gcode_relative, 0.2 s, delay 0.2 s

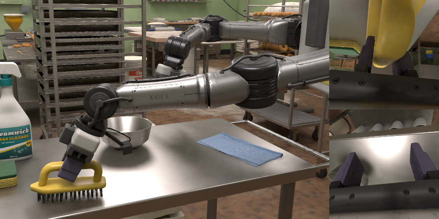R 533 -212 102, 25 6 -97, -93 -25 -26, 80. L 805 326 65, 47 4 -88, -9 100 0, 32. Base. Camera 684 1143 423, -11 -96 -26, -99 11 1

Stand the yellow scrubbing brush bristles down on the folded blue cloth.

T2 G91 G1 X0.0 Y0.0 Z0.0 A0.0 B0.0 C0.0 S0.3
